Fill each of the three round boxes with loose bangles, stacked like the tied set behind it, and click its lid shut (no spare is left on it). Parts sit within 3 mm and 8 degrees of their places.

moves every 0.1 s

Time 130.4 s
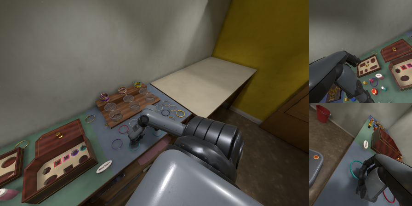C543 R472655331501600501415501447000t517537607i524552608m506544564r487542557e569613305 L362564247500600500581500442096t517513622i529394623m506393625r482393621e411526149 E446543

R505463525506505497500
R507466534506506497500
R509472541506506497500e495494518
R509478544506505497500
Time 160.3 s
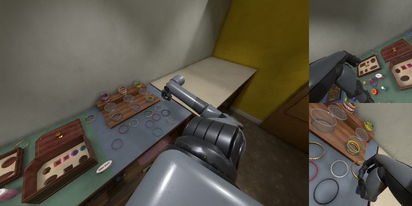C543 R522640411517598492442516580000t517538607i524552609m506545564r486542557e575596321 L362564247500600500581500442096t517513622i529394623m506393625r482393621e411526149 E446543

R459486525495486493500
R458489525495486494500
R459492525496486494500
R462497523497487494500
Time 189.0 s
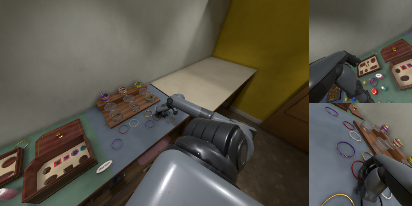C543 R511663383500600500402500521000t517537607i524551608m506544567r487541559e584595310 L362564247500600500581500442096t517513622i529394623m506393625r482393621e411526149 E446543

R497480501500500499500
R488468504502499495500
R478462507505498491500t501505498m500501499r500501499
R468463512506498489500
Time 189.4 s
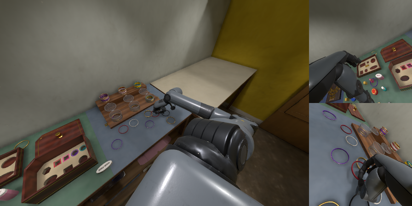C543 R506651385507600504402506520000t517537607i524551609m506544564r487542557e584591314 L362564247500600500581500442096t517513622i529394623m506393625r482393621e410526149 E446543

R461467515506498488500
R456472518506498488500
R454477519506499489500
R453481519506499489500
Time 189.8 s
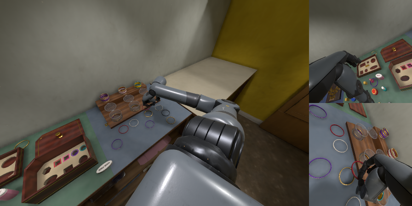C543 R488638393524596513404522519000t517537607i524551609m506545564r486542556e572585332 L362564247500600500581500442096t517513622i529394623m506393625r482393621e411526148 E446543

R452484520506498489500
R453489520506498489500
R457495518506498490500
R467504513505499493500
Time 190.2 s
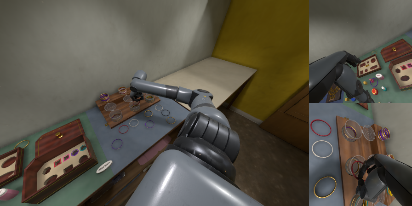C543 R469634401540589522409537519000t517537607i524551609m506545564r486542556e550583345 L362564247500600500581500442096t517513622i529394623m506393625r482393621e411526148 E446543

R479510507504499495500
R490508502
hold
R500500500
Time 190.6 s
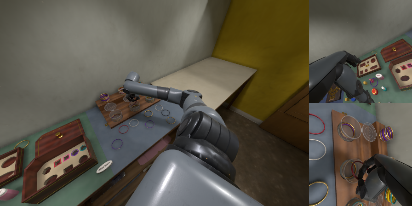C543 R463636403544586525411540519000t517537607i524551609m506545564r486542556e542585347 L362564247500600500581500442096t517513622i529394623m506393625r482393621e411526148 E446543

hold
R500501501500500500500
R500505502497501499500
R501510502494502498500
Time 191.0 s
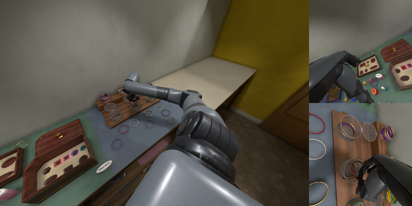C543 R464637404545586524411541519000t517537607i524551609m506545564r486542556e541585347 L362564247500600500581500442096t517513622i529394623m506393625r482393621e411526149 E446543

R501515502494502497500
R500519501495502497500
R500519500
R500517500499500500500
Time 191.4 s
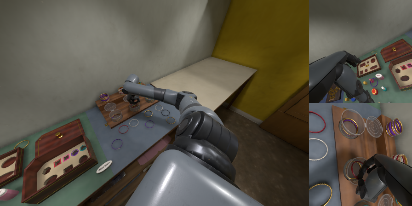C543 R464645404549586516413546519000t517537607i524551609m506545564r486542556e537588347 L362564247500600500581500442096t517513622i529394623m506393625r482393621e411526148 E446543

R501513500
R500510500
hold
Rt501504499i500496498
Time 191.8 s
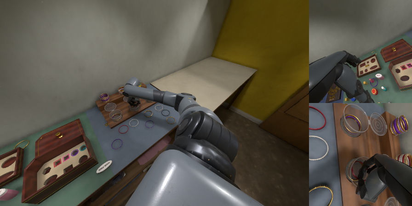C543 R464649404549586516413546518000t517537607i524551609m506545564r486542556e536589346 L362564247500600500581500442096t517513622i529394623m506393625r482393621e411526148 E446543

Rt500501499i500499499
Rt500499500i500501500
Rt500498500i500502500
Rt500498500i500502500
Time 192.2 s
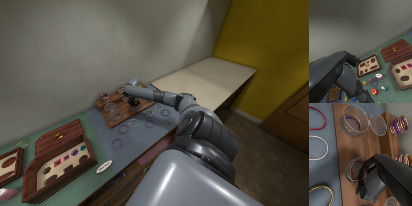C543 R464649404549586516413546518000t517536607i524552609m506545564r486542556e536589346 L362564247500600500581500442096t517513622i529394623m506393625r482393621e411526149 E446543

Rt500497500i500503500
Rt500495500i501508500m500499505r500499504
Rt500497500m500498507r500498506
Rm500499507r500498508
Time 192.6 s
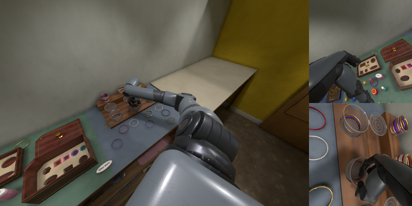C543 R464649404549586516413546518003t517532607i525559609m506544568r487541560e536589346 L362564247500600500581500442096t517513622i529394623m506393625r482393621e411526149 E446543

Rm500500506
Rm500501504r500500504
R500498500
R500496500m500500502
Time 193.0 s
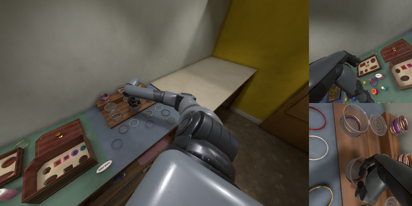C543 R464649404549586516413546518004t517531607i525561609m506544574r487540566e536589346 L362564247500600500581500442096t517513622i529394623m506393625r482393621e411526149 E446543

R500495500m500500501
R500496500
Rt500500501
hold
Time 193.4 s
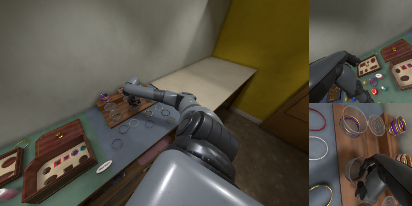C543 R464647404549586516413546518004t517531608i525561609m506544575r487540566e536589346 L362564247500600500581500442096t517513622i529394623m506393625r482393621e411526149 E446543

hold
R500496500
R500491498
R501485493500500501500
R503483487499501502500
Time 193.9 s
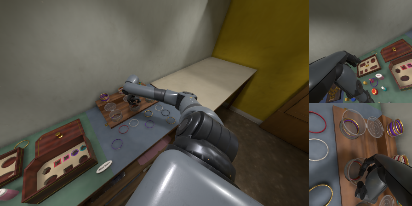C543 R464644403548586516413545518004t517531608i525561609m506544575r487540566e538587347 L362564247500600500581500442096t517513622i529394623m506393625r482393621e411526148 E446543

R505487476498501507500
R506495465496501512500
R507503461495502515500
R507508461495502516500
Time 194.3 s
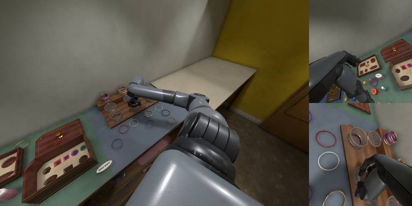C543 R466641390534593511407532518004t517531608i525561609m506544575r487540566e552588342 L362564247500600500581500442096t517513622i529394623m506393625r482393621e411526149 E446543

R507513461495502516500
R506516463495502515500
R506519468496502514500
R505520475496502513500
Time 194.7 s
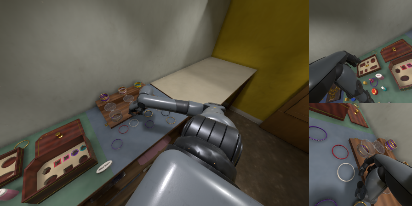C543 R468648374512599504403511520004t517531608i525561609m506544575r487540566e567593331 L362564247500600500581500442096t517513622i529394623m506393625r482393621e411526149 E446543

R504520484497502511500
R502517492498501508500
R501510497
hold
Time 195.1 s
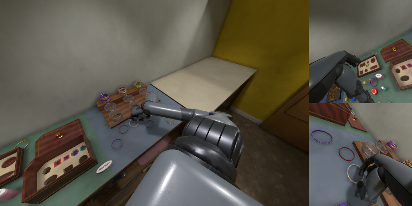C543 R469655369500600500402500521004t517531608i525561609m506544575r487540566e571597324 L362564247500600500581500442096t517513622i529394623m506393625r482393621e411526149 E446543

hold
hold
R500502500
R500510501
R500518502
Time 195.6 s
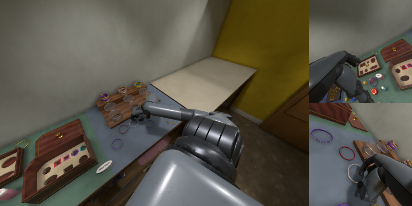C543 R469656369500600500402500521004t517531608i525561609m506544575r487540566e571598324 L362564247500600500581500442096t517513622i529394623m506393625r482393621e411526149 E446543

R500520502499500500500
R500516501
R500510500
R500506499t500503500i500497500
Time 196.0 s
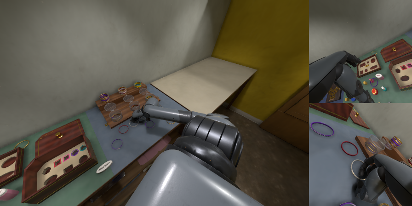C543 R469663369500600500402500521004t517532607i525561609m506544575r487540566e569600323 L362564247500600500581500442096t517513622i529394623m506393625r482393621e411526149 E446543

R500504499t500504500i499495500
R500503500
R500502500t500503501i499496501
R501502500i499496501
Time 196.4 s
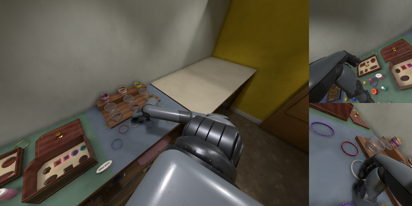C543 R468663369500600500402500521000t517535607i525556609m506544575r487540566e569600323 L362564247500600500581500442096t517513622i529394623m506393625r482393621e411526149 E446543

Rt500502500i499496500
Rt500503500i499496500
R501502500t500504500i500499500
Rt501500499i500499499
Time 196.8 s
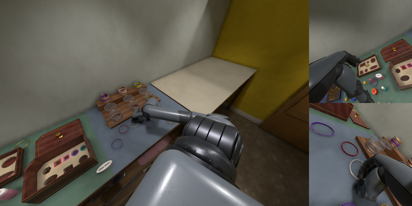C543 R468663369500600500402500521000t517538607i524552609m506544575r487540566e569600323 L362564247500600500581500442096t517513622i529394623m506393625r482393621e411526149 E446543

Rt501502499i500497498m500500497r500500498
Rt501503498i500495497r500500497
Ri500496498m500500497
Ri500496498m500500497r500500497
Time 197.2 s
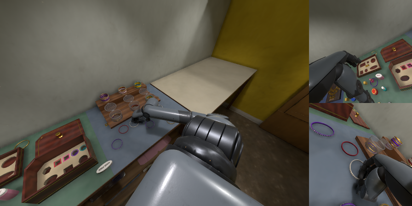C543 R469663369500600500402500521000t517538607i524552608m506544572r487540564e569600323 L362564247500600500581500442096t517513622i529394623m506393625r482393621e411526149 E446543

Rt501504499m500500497r500500497
Rm500500497
Rm500500497r500500497
hold
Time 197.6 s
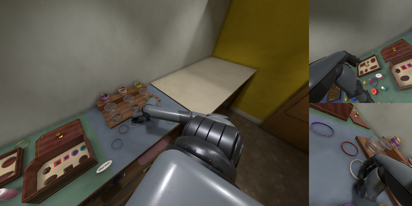C543 R469663369500600500402500521000t517538607i524552608m506544568r487540560e569600323 L362564247500600500581500442096t517513622i529394623m506393625r482393621e411526149 E446543

R501500500i500495498m500500497r500501497
R501491501
R500480502501500499500t501504498m500500497
R498468508503499495500t501505498i500495497m500501498r500501499
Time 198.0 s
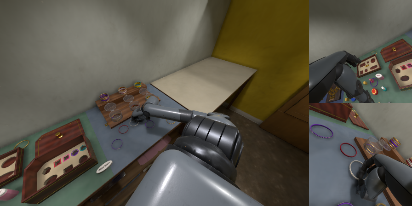C543 R469659370501600500402501521000t517538607i524551609m506544565r487541558e570598324 L362564247500600500581500442096t517513622i529394623m506393625r482393621e411526148 E446543

R496461515505499490500
R494459525506498487500
R493462534506498486500
R492468541506498486500
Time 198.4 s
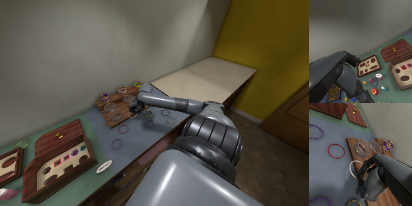C543 R467642380518598509403516519000t517538607i524551609m506545564r487542557e563590336 L362564247500600500581500442096t517513622i529394623m506393625r482393621e411526149 E446543

R492474544507498486500
R492481544507499487500
R492489542506499488500
R494502531505499491500
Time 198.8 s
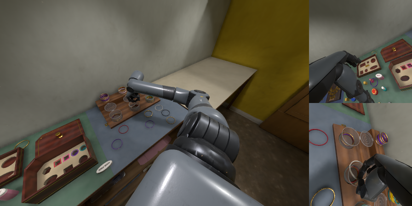C543 R464633400537591518408533519000t517538607i524551609m506545564r487542557e547584346 L362564247500600500581500442096t517513622i529394623m506393625r482393621e411526149 E446543

R496511518504499494500
R499509508502499496500
R500503502
hold
